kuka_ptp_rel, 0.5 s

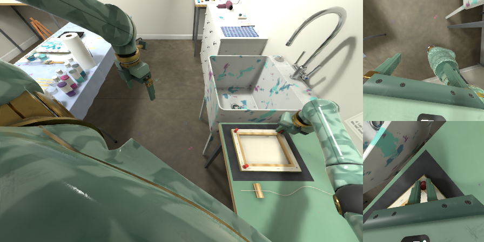R joints 60 12 -42 48 65 -96 45, 637 -204 29, 19 1 -98, 7 -100 1, 15. L joints -2 124 -7 132 126 -67 55, 324 379 226, 0 0 -100, 0 -100 0, 110. Torso joints 357. Base. Head 35 57. Camera 115 41 561, 45 31 -84, 57 -82 0

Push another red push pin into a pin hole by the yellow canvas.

R: PTP_REL {A1 -0.19, A2 0.83, A3 0.66, A4 2.95, A5 1.30, A6 -3.00, A7 1.90}
R: GRIP(29.5)
L: PTP_REL {A1 0.79, A2 -0.12, A3 -0.72, A4 0.35, A5 -0.18, A6 0.02, A7 -0.05}
